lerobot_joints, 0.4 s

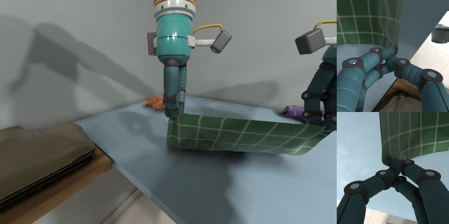R joints 118 80 -96 128 98 -74 71, 396 -212 89, 0 0 -100, 100 -1 0, 0, tips 0 1 142, 12 2 147, -12 -9 142. L joints 113 49 -81 116 -83 81 -89, 398 41 91, 0 -1 -100, -100 0 0, 0, tips 0 -2 140, 12 -4 146, -12 -2 144. Torso joints 424. Base. Head 10 22. Camera 193 16 174, 91 16 -38, 17 -98 0
{"right_j1.pos": 117.7, "right_j2.pos": 80.0, "right_j3.pos": -95.6, "right_j4.pos": 128.4, "right_j5.pos": 98.4, "right_j6.pos": -73.6, "right_j7.pos": 71.2, "right_grip.pos": 0, "right_thumb_x.pos": 0.0, "right_thumb_y.pos": 1.5, "right_thumb_z.pos": 142.1, "right_index_x.pos": 11.5, "right_index_y.pos": 2.3, "right_index_z.pos": 146.7, "right_middle_x.pos": -11.5, "right_middle_y.pos": -8.9, "right_middle_z.pos": 141.7, "left_j1.pos": 113.4, "left_j2.pos": 49.4, "left_j3.pos": -81.5, "left_j4.pos": 116.4, "left_j5.pos": -83.4, "left_j6.pos": 81.1, "left_j7.pos": -89.3, "left_grip.pos": 0, "left_thumb_x.pos": 0.0, "left_thumb_y.pos": -2.3, "left_thumb_z.pos": 140.3, "left_index_x.pos": 11.5, "left_index_y.pos": -4.3, "left_index_z.pos": 146.3, "left_middle_x.pos": -11.5, "left_middle_y.pos": -2.3, "left_middle_z.pos": 143.7, "t1.pos": 423.5, "forward.pos": 0.0, "left.pos": 0.0, "turn_left.pos": 0.0, "pan.pos": 10.0, "tilt.pos": 22.0}

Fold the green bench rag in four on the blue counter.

{"right_j1.pos": 118.0, "right_j2.pos": 80.4, "right_j3.pos": -97.6, "right_j4.pos": 130.8, "right_j5.pos": 96.8, "right_j6.pos": -72.0, "right_j7.pos": 73.1, "right_grip.pos": 0, "right_thumb_x.pos": 0.0, "right_thumb_y.pos": 22.0, "right_thumb_z.pos": 127.6, "right_index_x.pos": 11.5, "right_index_y.pos": -20.7, "right_index_z.pos": 133.2, "right_middle_x.pos": -11.5, "right_middle_y.pos": -20.6, "right_middle_z.pos": 134.0, "left_j1.pos": 112.6, "left_j2.pos": 49.2, "left_j3.pos": -82.1, "left_j4.pos": 118.8, "left_j5.pos": -84.8, "left_j6.pos": 80.4, "left_j7.pos": -86.8, "left_grip.pos": 0, "left_thumb_x.pos": 0.0, "left_thumb_y.pos": -18.7, "left_thumb_z.pos": 129.2, "left_index_x.pos": 11.5, "left_index_y.pos": 15.5, "left_index_z.pos": 134.7, "left_middle_x.pos": -11.5, "left_middle_y.pos": 12.8, "left_middle_z.pos": 135.6, "t1.pos": 423.4, "forward.pos": 0.0, "left.pos": 0.0, "turn_left.pos": 0.0, "pan.pos": 10.0, "tilt.pos": 22.0}
